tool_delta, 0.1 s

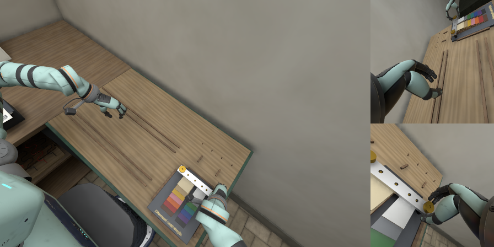R 189 679 96, 1 100 0, 68 0 73, 37, tips 12 14 105, 20 64 105, 5 64 105. L -211 578 366, 0 100 0, -99 0 -12, 25, tips 13 -21 104, 20 -58 105, 5 -58 105. Base. Camera 1599, 10 85 51, 99 -11 0

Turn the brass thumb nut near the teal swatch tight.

R500500489500500500499t500500500i500500500m500500500 L500500500500500500501t500500500m500500500 B500500500
